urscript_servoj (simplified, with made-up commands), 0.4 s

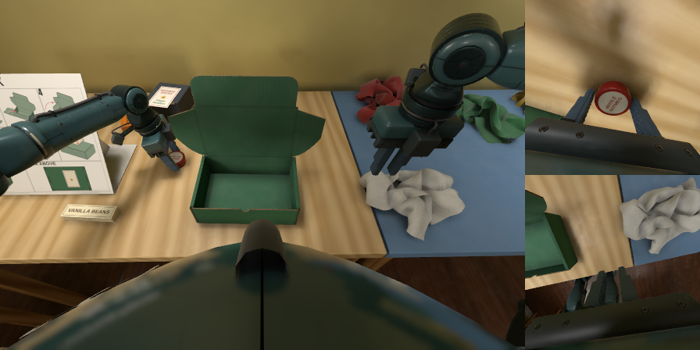R joints 104 60 -100 123 97 -87 62, 378 -228 202, 0 1 -100, 0 -100 -1, 22. L joints 67 39 -80 65 85 -72 124, 565 261 21, 4 -19 -98, 98 18 0, 63. Torso joints 469. Base. Head 0 52. Camera 104 0 530, 62 0 -79, 0 -100 0
right: servoj([1.8070, 1.0388, -1.7529, 2.1386, 1.6868, -1.5160, 1.0874])
right: rq_move(203)
left: servoj([1.1713, 0.6811, -1.3881, 1.1325, 1.4818, -1.2636, 2.1599])
left: rq_move(110)
set_torso([0.469])
set_base([0.000, 0.000, 0.0000])
set_head([-0.0012, 0.9077])

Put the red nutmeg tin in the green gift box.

right: servoj([1.8079, 1.0391, -1.7523, 2.1387, 1.6879, -1.5169, 1.0873])
left: servoj([1.2422, 0.7044, -1.4134, 1.1675, 1.5209, -1.3148, 2.1450])
left: rq_move(135)
set_base([0.000, 0.000, 0.0001])
set_head([-0.0003, 0.9057])
